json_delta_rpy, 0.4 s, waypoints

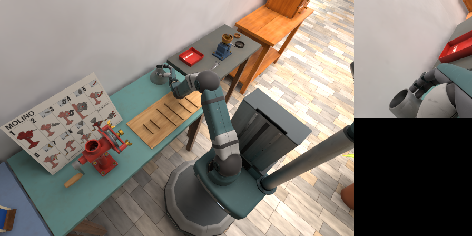R -111 -699 69, 35 -92 -17, -93 -36 0, 60, tips 15 10 124, 21 85 126, 4 85 125. Base. Camera 463 49 944, -41 -38 -83, -77 63 9

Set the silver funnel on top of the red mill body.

{"arm": {"position": {"x": 0.6, "y": -1.5, "z": -0.3}, "rotation": {"roll": 0.0, "pitch": 0.0, "yaw": -0.2}, "grip": 0.50, "thumb": {"thumb_x": 0.1, "thumb_y": 6.4, "thumb_z": 0.0}, "index": {"index_x": 0.0, "index_y": -6.8, "index_z": 0.0}, "middle": {"middle_x": 0.0, "middle_y": -7.3, "middle_z": 0.0}}}
